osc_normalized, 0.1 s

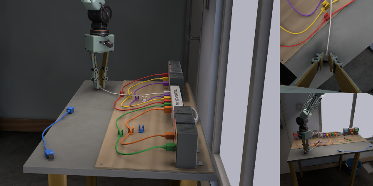R 537 773 831, 0 0 -100, -76 -65 0, 21. Base. Camera 820 -1160 1330, -4 96 -27, 100 5 3

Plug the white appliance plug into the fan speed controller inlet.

[0.004, 0.000, 0.040, 0.000, 0.000, 0.000, 1.00, 0.000, 0.000, 0.000]
